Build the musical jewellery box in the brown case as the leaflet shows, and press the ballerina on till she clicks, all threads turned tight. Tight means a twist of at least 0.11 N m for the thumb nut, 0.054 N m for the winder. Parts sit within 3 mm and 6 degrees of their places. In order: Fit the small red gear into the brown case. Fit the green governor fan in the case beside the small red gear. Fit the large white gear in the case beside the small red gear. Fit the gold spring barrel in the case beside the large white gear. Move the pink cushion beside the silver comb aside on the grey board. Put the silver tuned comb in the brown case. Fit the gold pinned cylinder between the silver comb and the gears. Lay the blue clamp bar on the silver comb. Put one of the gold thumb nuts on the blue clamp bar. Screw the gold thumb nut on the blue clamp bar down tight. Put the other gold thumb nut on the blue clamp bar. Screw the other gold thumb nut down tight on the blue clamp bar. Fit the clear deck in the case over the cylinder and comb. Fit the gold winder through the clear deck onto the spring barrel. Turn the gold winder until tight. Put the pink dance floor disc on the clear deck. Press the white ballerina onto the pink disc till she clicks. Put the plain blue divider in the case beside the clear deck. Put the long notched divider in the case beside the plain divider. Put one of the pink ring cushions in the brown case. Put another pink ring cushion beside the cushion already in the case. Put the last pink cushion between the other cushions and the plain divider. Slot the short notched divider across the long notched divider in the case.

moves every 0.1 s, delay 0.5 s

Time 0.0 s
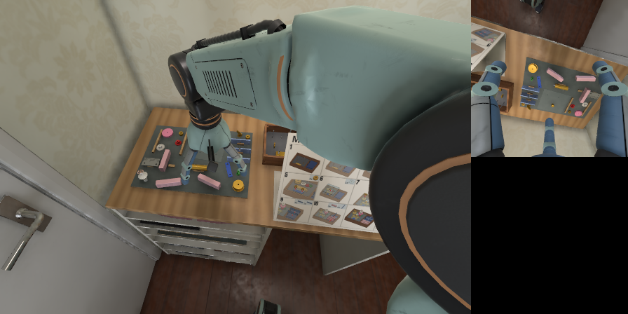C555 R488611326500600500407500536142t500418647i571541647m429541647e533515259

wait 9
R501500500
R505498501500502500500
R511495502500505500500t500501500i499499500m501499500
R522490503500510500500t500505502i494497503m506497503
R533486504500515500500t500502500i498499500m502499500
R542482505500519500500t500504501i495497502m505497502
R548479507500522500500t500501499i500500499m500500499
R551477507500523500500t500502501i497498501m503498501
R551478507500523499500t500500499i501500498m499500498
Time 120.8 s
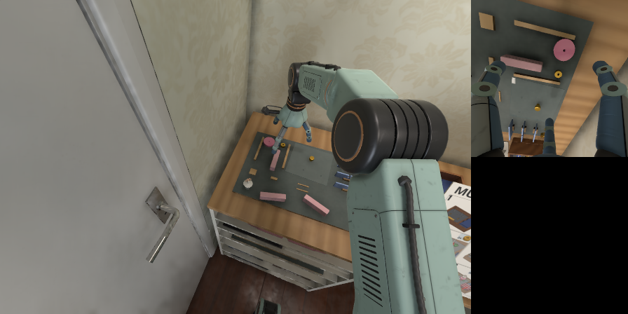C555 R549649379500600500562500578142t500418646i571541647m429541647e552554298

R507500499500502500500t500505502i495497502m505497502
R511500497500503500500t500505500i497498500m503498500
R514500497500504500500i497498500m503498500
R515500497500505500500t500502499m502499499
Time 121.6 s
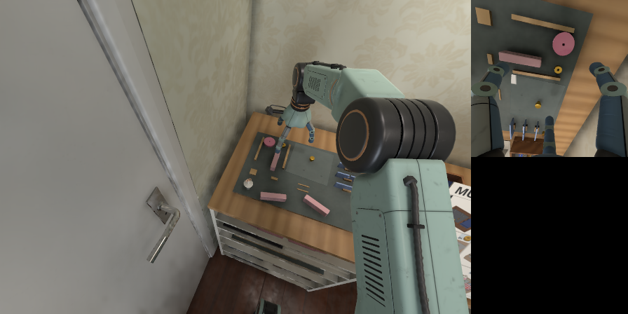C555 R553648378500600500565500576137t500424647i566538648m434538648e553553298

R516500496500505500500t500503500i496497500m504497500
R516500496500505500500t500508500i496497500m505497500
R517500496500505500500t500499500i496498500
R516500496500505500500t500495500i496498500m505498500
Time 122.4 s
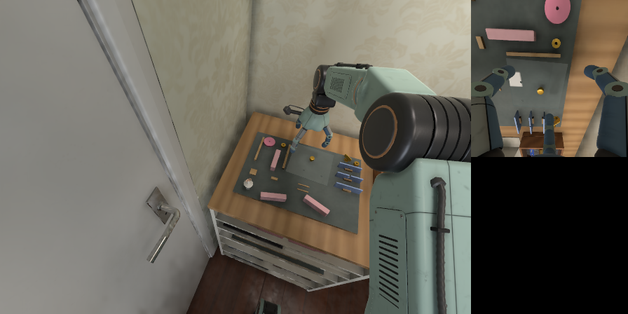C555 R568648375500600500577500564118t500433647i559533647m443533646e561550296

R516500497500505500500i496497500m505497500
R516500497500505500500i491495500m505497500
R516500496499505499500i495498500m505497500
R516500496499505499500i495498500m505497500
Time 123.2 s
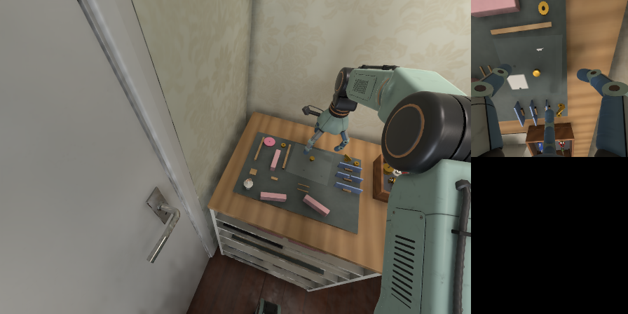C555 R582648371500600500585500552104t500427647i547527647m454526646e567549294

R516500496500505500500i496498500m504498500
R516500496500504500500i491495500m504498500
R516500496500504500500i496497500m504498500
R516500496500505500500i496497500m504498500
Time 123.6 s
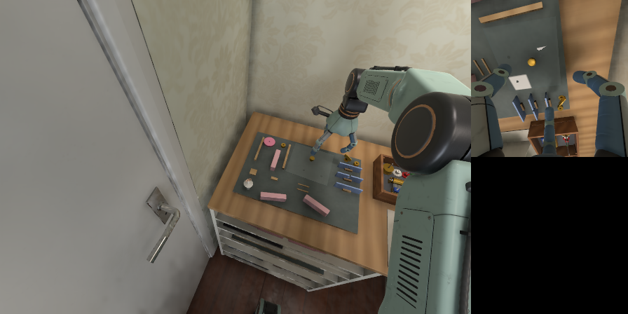C555 R588648370500600500589500546098t500427647i543525647m459524646e569549293

R516500496500505500500i496498500m504497500
R516501496500505500500m504497500
R516501496500505500500i495498500m504497500
R516501496500505500500i496497500m504498500
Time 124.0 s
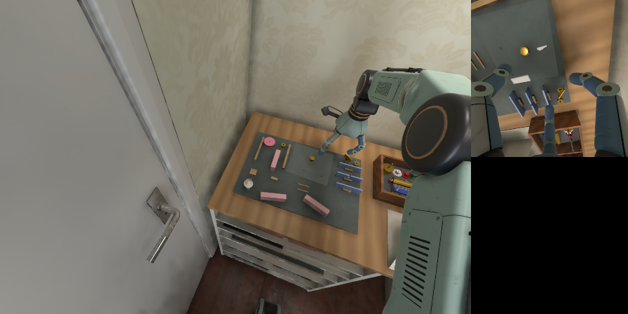C555 R595648368500600500592500540090t500427647i537521647m463521646e573549292

R516501496500505500500i496497500m504498500
R516502496500505499500i491495500m509495500
R516503497500505499500t500515500i496498499m504498499
R516504497500505500500i496498500m503498500
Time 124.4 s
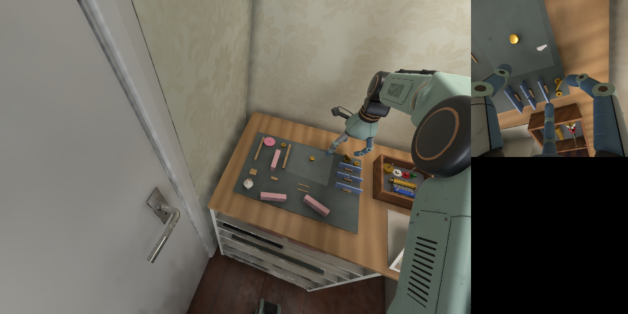C555 R603649366500600500595500532082t500427647i532519647m468518646e577549291

R515505496500505500500t500520499i496498500m504498500
R514506496500504500500t500516500m503498501
R512507497500504500500t500513500i496498500m504498500
R509508498500503500500t500512500i496497500m504498500
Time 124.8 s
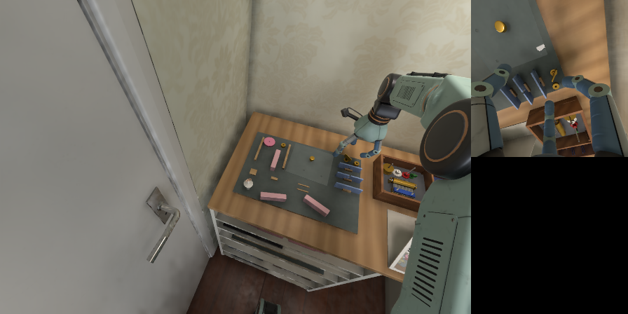C555 R609649364500600500597500526073t500427647i526515647m474515647e579550291

R506508499t500512500m504498500
R504508499500501500500t500512500
Rt500512500
Rt500513500i499500500
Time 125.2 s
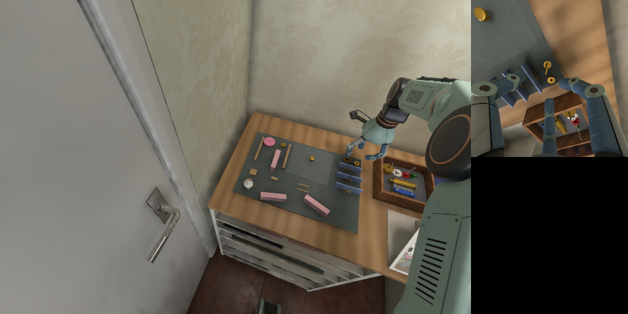C555 R615652363500600500598500519051t500451647i522513647m478513647e583552291

R500500500t500512500
Rt500503499i495497498m505497498
R500501500t500504500i499500500m500499500
R500506500i501500500m499500500
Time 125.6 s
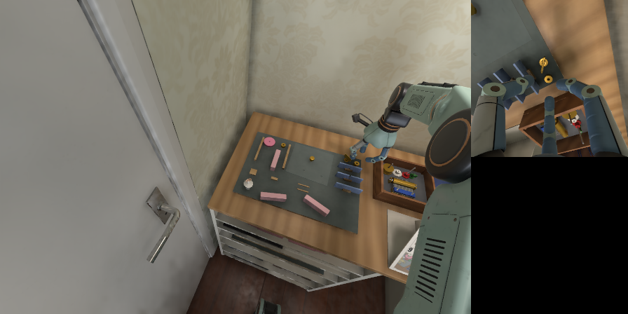C555 R617655362500600500599500516036t500465647i519510647m482511647e585554291

R499512499t500503500
R499520498
R500524497
R500521498
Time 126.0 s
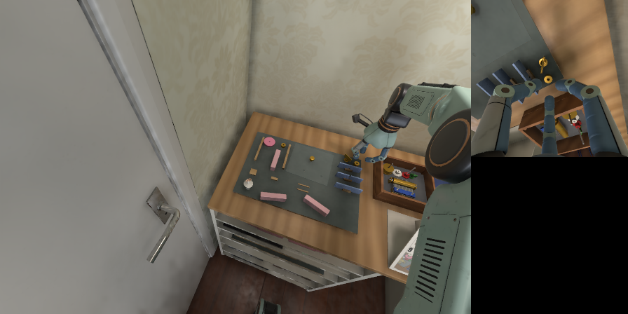C555 R617655362500600500599500516025t500476646i516509646m484509646e585554291

R500513500
R500506500
R500502500
Rt500505500i496498500m504498500
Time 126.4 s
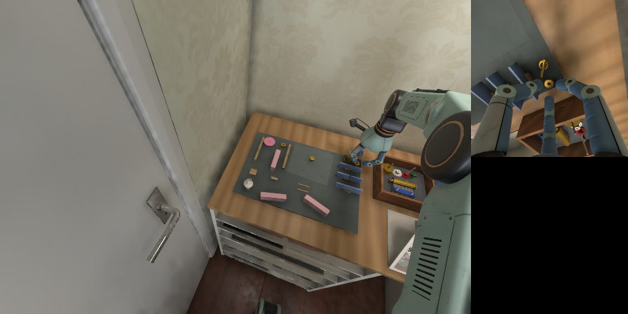C555 R617661362500600500599500516026t500479647i518510646m482510646e585556292

hold
Rt500505500i496498500
Rt500505500i496498500m505498500
Rt500505500i496498500m505498500
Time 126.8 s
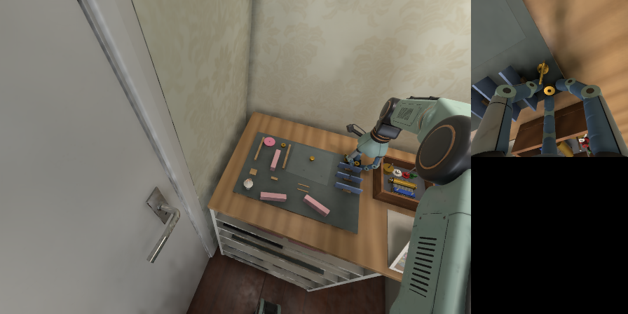C555 R617666361500600500599500516026t500479646i518510646m482510646e586560294

Rt500499500i500501500m505497500
Rt500498500i501501500m506497499
R499502501500500500500t500504498i496498498m505498497
Rt500508497i491495496m509495495
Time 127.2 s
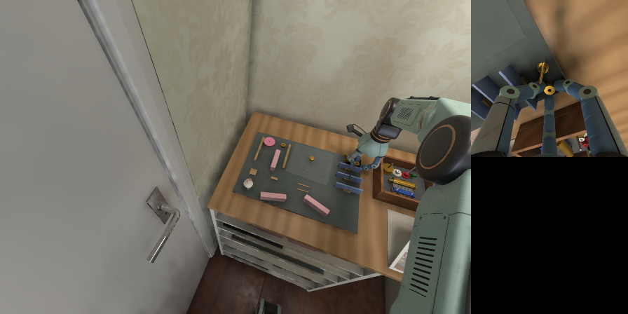C555 R617666361500600500599500516019t500484647i515508647m483509647e586559294

Rt500509497i490494496m510495495
hold
Rm509495496
Rt500506497i491495495
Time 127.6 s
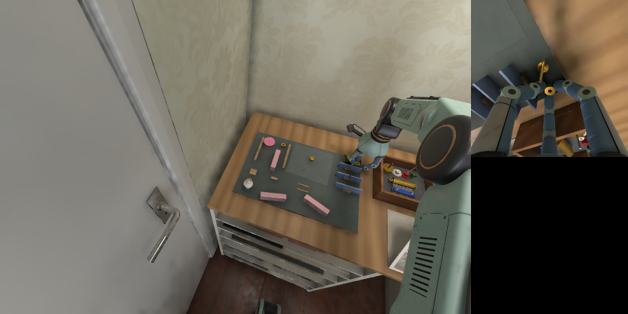C555 R618666361500600500599500516017t500484647i514509647m484508648e586559294

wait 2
R500495500
R500486499500499500500
R503473496500493500500
R508465490500485500500
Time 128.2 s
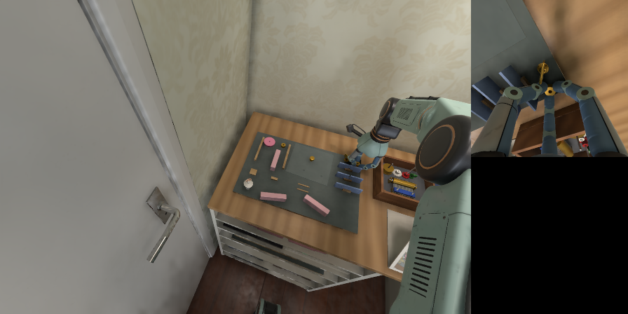C555 R617666361500600500599500516013t500487646i512508647m486508647e586559294

R516466480500470500500
R522472470500457500500
R525483466499451500500
R526491465499449500500
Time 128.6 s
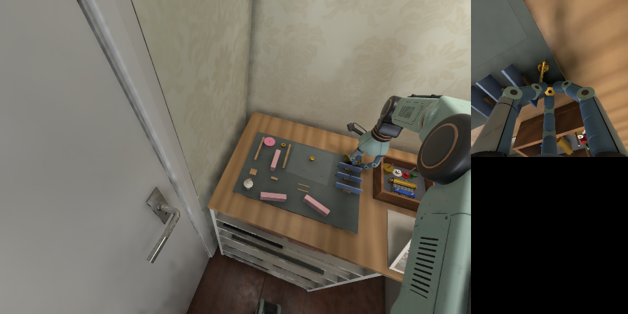C555 R617662361500600500598500518013t500487646i512508646m486508647e585555292

R524497467499451500500
R522499470499455500500
R519500475499462500500
R515500480499470500500
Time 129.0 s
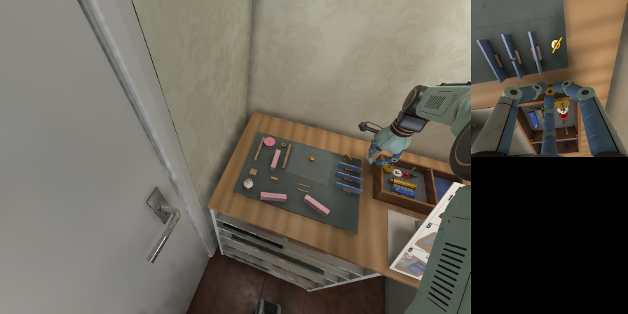C555 R623650353500600501583499555013t500487646i512508646m486508647e587546285

R510500487500480500500
R506500492500488500500
R503500496499494500500m510496495
hold
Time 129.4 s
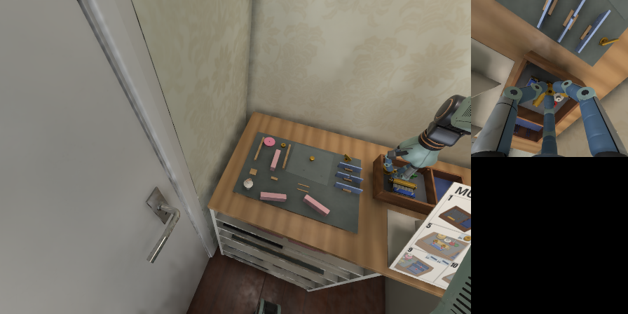C555 R635647337500600500519500598013t500487646i512508646m486508647e592539277

hold
hold
R500504499m509496496
R500509498
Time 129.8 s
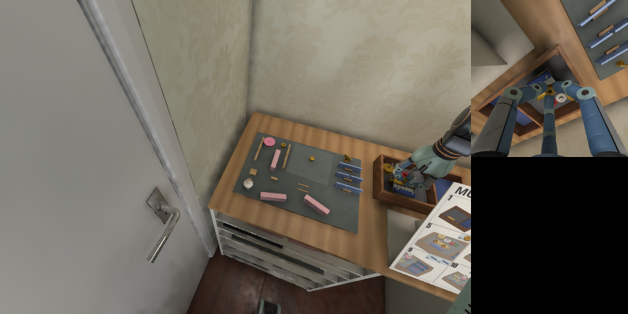C555 R638647332500600500494500600013t500487646i512508646m486508647e593538275

R500514497
R500517497
R499514497
R499509499
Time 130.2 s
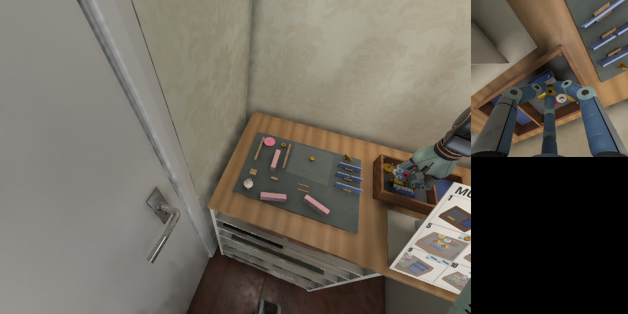C555 R639648332500600499492501600013t500487646i512508646m486508647e593538275

R500504500
hold
hold
hold
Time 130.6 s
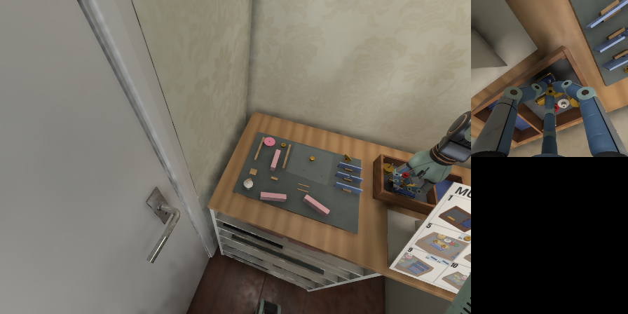C555 R639653331500600499492501600013t500487646i512508646m486508647e594540276

R500500500
R500502500
R500503500
R500502500
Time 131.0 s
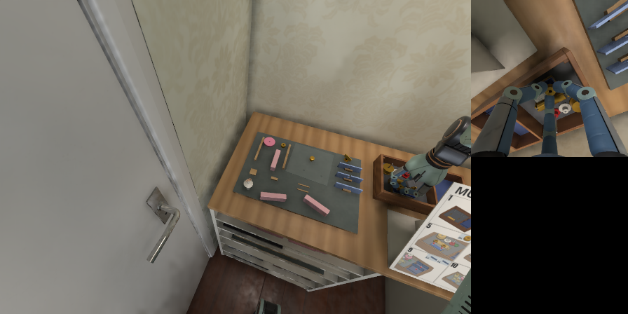C555 R638655330500600499492501600013t500487646i512508646m486508647e595541277

R500502500
R500503500
R500503500
R500503500
R500503500
hold
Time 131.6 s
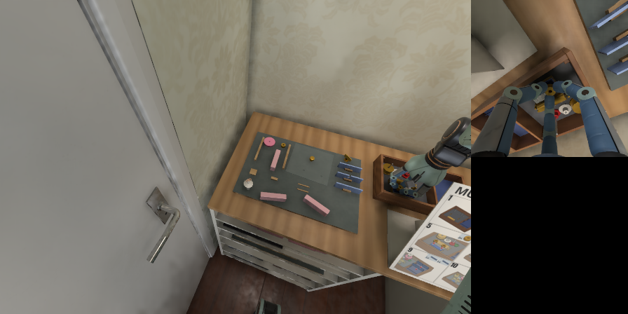C555 R638656330500600499492501600013t500487646i512508646m486508647e595541277

hold
R501501501500525500500t500508496i489493494m511494494
R501501502500550499500t500509496m511493494
R501501502500559499500i488494494
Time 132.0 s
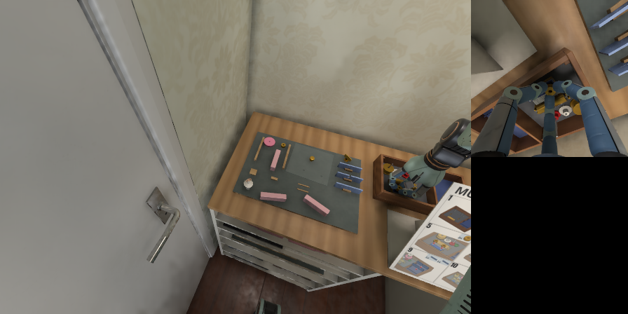C555 R638658330500600499492501600013t500487646i513508646m486508647e595542277

R501501501501560500500i487495494
R501501501501560500500
R501501501500560500500
R501501501500561500500
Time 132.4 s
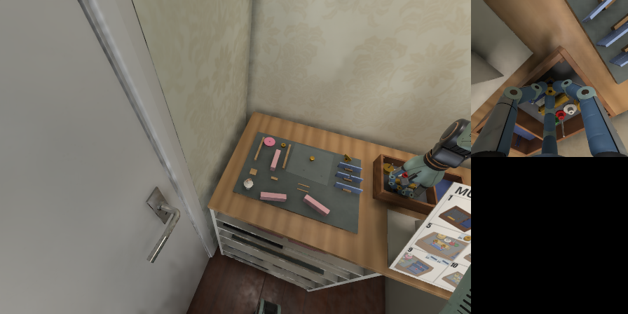C555 R639658331500600499517501599013t500487646i513507646m487508646e595542278

R501501500500555500500
R501501500500535500500
R501501500500509500500t500507497i491497496m508496496
R501499500500478500500t500503499i497499499m503499499
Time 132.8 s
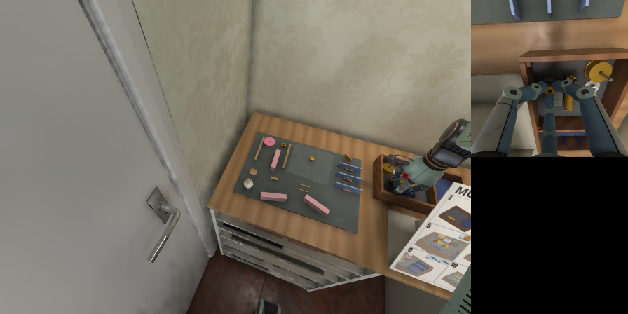C555 R638658331500600500587500550013t500487647i513506646m487507646e595542278

R501498500500453500500t500499500i501500500m499501500
R501498500500442499500t500497500i503501500m498502500
R501497499500440499500t500496500i504501500m497502500
R500498499500440500500m497502500
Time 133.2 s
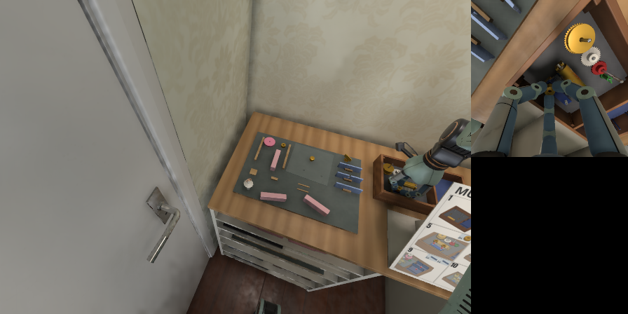C555 R638658331500600500599500488013t500487647i513506646m487507646e595542278

R500500500499441500500t500498500i502501500m499500500
R500502500499440500500m501500500
R500503500500445500500t500507499i495498500m505498500
R500503500500466500500t500507499i495498500
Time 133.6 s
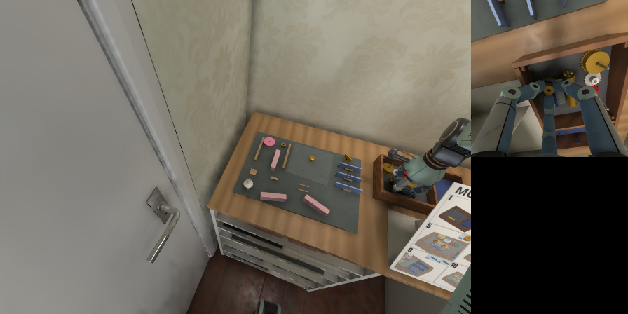C555 R638657331500600500585500553018t500483647i514508647m485508647e595542277

R500502500500495500500i495498500m505498500
R500501501500524500500t500500499i499500500m505497500
R500501501500544500500t500504498i495497498m504498498
R500501500500554500500t500508496i491495495m507495495
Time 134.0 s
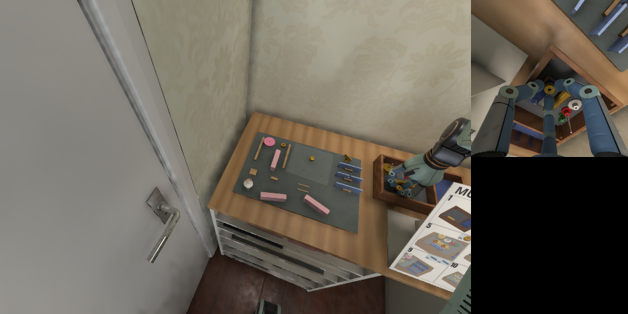C555 R639657331500600500513500599022t500481647i517509647m483509647e595542277

R500501500500559500500t500511495i487494493m510493493
R500501500500560500500
R500500500501560500500
R500500500501560500500i489494494
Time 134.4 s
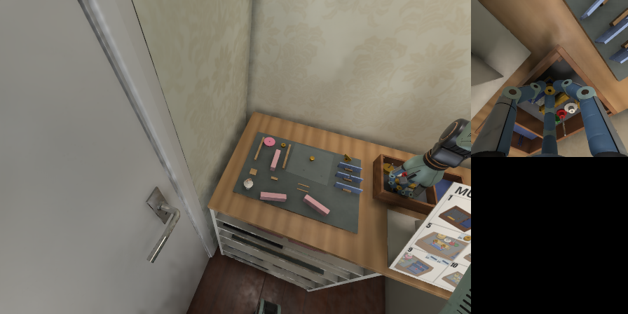C555 R639658331500600500518500598015t500484647i514507647m487508648e595542278

R500500500500555500500
R500500500500535500500
R500500500500509500500t500507497i492496496m507494496
R501499500500477500500t500502499i497498499m502498499
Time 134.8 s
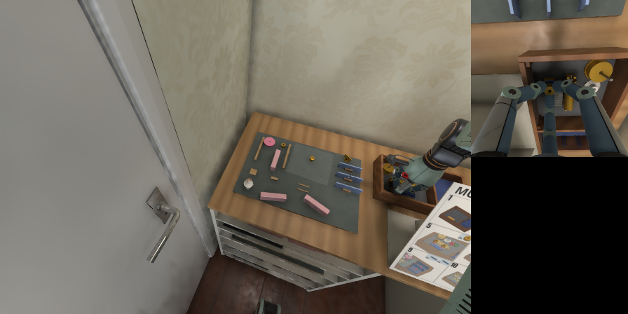C555 R639658331500600499587500549013t500486646i513507647m488508646e595542278

R500498500500453500500t500499500i501501500m499501500
R500497500500442500500t500497500i503501500m498502500
R500497500500440500500t500497500i504501500m497503500
R500498500500441500500
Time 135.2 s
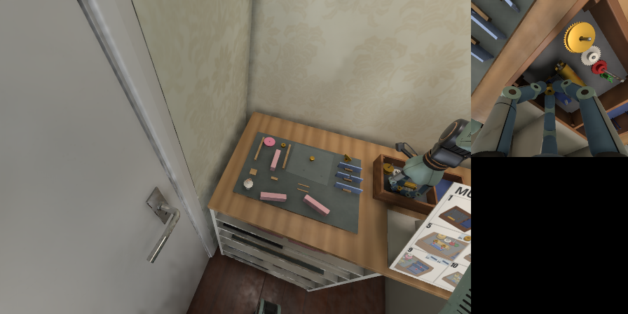C555 R638658331500600500599500489013t500486646i513507647m488508646e595542278

R500500500500441500500i502501500
R500502500500440500500t500499500
R500503500499445500500t500506500i495498500m504497500
R500502500499467500500
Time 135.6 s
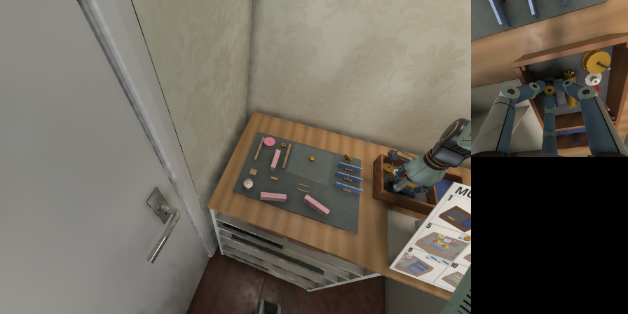C555 R639657331500600500578500562019t500483647i515508647m485509647e595542277

R500502501500494500500t500506500i495497500m505497500
R500501500500523500500t500500499i498499499
R500501500500544500500t500505497i495497497m504497497
R500501500500556500500t500508496i490495495m508495495
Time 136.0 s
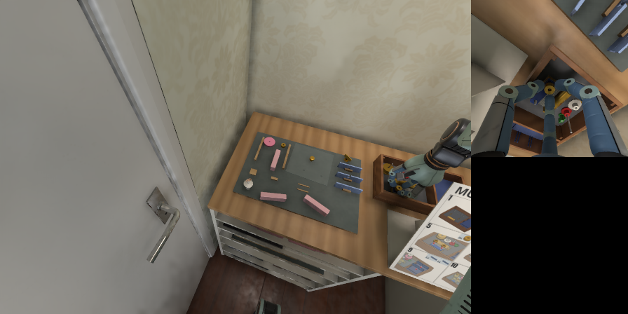C555 R639657331500600500513500599022t500481647i517509647m484510647e595542277

R500501500500559500500t500511495i487494493m510493493
R500500500500559500500m510493494
R500500501500560500500
R501500501500560499500i488495494
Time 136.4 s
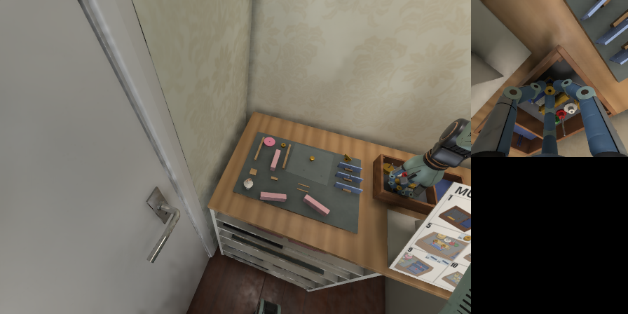C555 R639658331500600499518501598015t500485647i514507647m487508647e595542278

R501500500500556499500
R500500500501536500500
hold
R501500500500502500500
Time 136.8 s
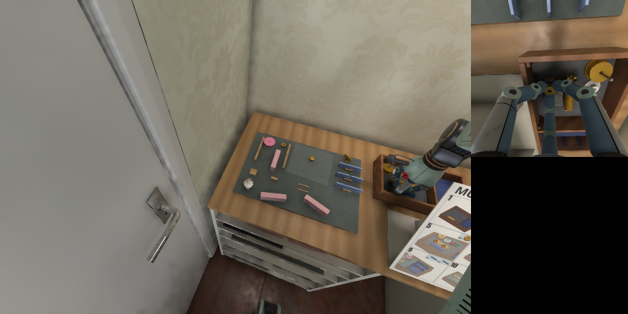C555 R638658331500600499587501550013t500486647i513506647m488508646e595542278

hold
hold
hold
R500500500500496500500t500507497i491496496m508495496
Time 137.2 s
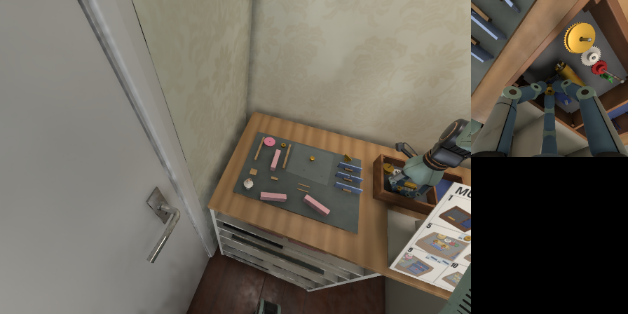C555 R638658331500600500599500487013t500486647i513507646m487507646e595542278

R500499500500475500500t500502499i497499499m503498499
R501498500500453500500t500499500i501500500m499501500
R501497500500443500500t500497500i503501500m498502500
R500496500500440500500t500497500i504501500m497502500
R500498500500441500500m498502500
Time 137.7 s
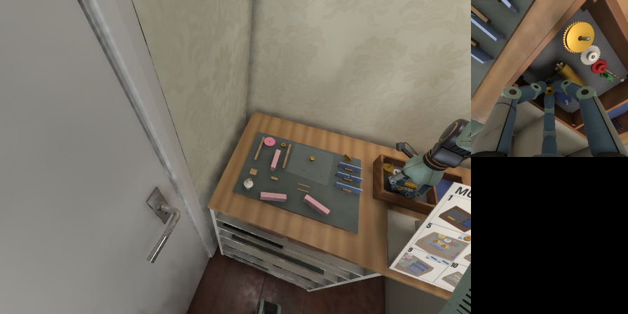C555 R639658331500600500599500487013t500486647i513507646m487507646e595542278

R500501500500440500500t500498500i502501500m499501500
R500502500500439500500
R500503500500444500500t500506500i495498500m504498500
R500503500500468500500t500506500
